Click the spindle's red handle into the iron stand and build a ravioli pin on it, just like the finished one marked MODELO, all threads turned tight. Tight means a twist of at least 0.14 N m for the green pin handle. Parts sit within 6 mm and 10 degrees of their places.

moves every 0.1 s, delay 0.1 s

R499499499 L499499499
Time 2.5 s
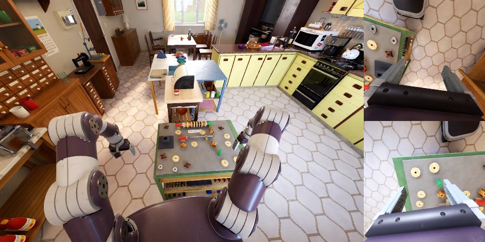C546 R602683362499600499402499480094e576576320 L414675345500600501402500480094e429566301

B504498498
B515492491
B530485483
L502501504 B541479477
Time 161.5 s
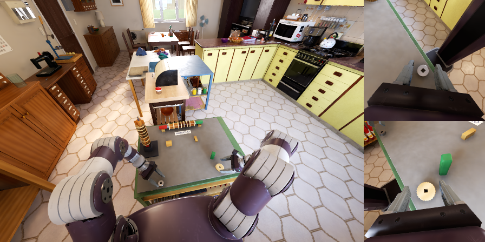C546 R565699338430569517524500597073e587595309 L469698313563569465452499412053e437596304

hold
R499499499
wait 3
R497503500
R495507500
R494511500
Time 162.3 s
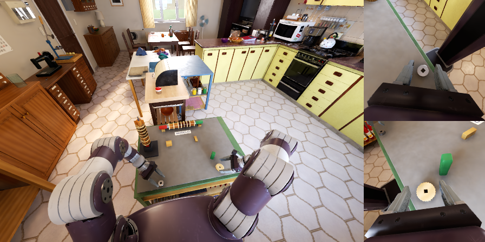C546 R565701338430569517524500597073e587596310 L469698313563569465452499412053e437596304

R495513500
R497510500
R498506500
hold
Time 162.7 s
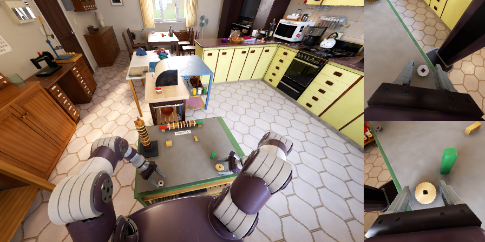C546 R563705339430569517524500597073e587600311 L469698313563569465452499412053e437596304

R499500499
hold
R500499499500500499477
hold
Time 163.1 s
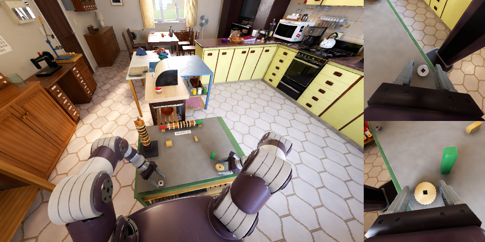C546 R563705339430570517524500597057e587600311 L469698313563569465452499412053e437596304

R499499499500500500500
hold
R499499499500500500493
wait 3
R499494499
R498488499
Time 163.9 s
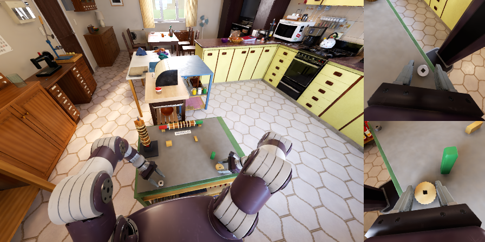C546 R563705339430570517524500597056e587599311 L469698313563569465452499412053e437596304

R494481498500499500500
R488474497500498500500
R480467497500496500500
R471463499500495501500
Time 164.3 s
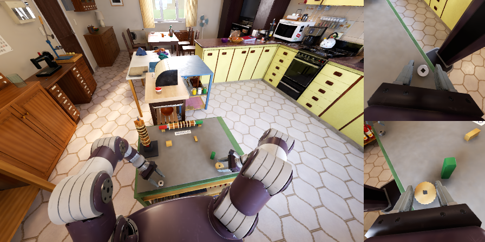C546 R560697338431570516522500598056e582589310 L469698313563569465452499412053e437596304

R463463502500495501500
R457464505500494501500
R454465509500494501500
R453466512500494501500
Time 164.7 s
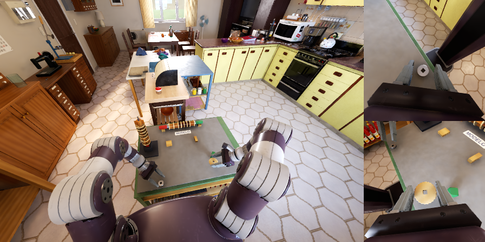C546 R544682340430571510514500599056e568576310 L470698313563569465452499412053e437596304

R453467514500495501500
R453467515501495501500
R452466516501495501500
R452466516500495501500
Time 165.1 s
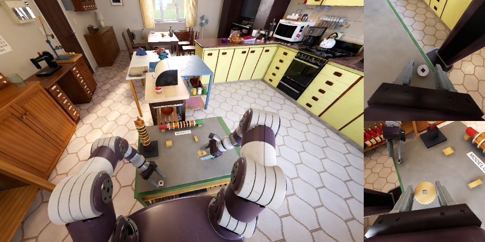C546 R524668346429571504506500600056e554567309 L470698313563569465452499412053e438596304

R453467516500495502500
R453467516501495502500
R454467515501495501500
R453466516500495501500
